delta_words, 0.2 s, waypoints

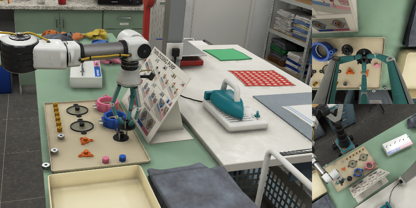R -62 631 1266, 0 100 0, -23 0 -97, 16, tips 0 -14 199, 12 8 199, -13 8 199. Base. Camera 752, 3 40 92, 100 -7 0

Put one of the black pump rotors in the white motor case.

R near 2 tipaway 0 close 15t500504499i493496498m507496498 B501505502
